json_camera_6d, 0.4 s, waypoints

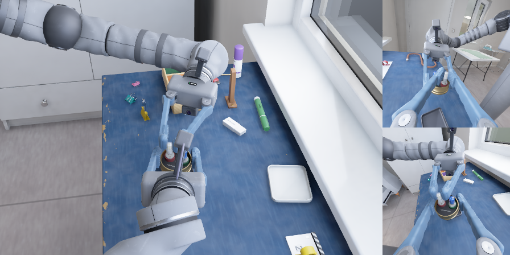R -29 57 820, -1 -30 95, 100 2 1, 56. L -38 27 804, -29 71 -64, -96 -23 18, 9. Camera 713, 0 -75 -67
{"right": {"position": [-0.029, 0.057, 0.820], "rotation": [0.020, -0.952, -0.304, 1.000, 0.018, 0.011], "gripper": 0.056}, "left": {"position": [-0.038, 0.027, 0.804], "rotation": [0.018, -0.665, -0.747, -0.958, -0.226, 0.179], "gripper": 0.009}}

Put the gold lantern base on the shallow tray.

{"right": {"position": [-0.029, 0.056, 0.819], "rotation": [0.020, -0.952, -0.305, 1.000, 0.017, 0.013], "gripper": 0.046}, "left": {"position": [-0.038, 0.034, 0.810], "rotation": [0.018, -0.662, -0.749, -0.958, -0.227, 0.177], "gripper": 0.000}}
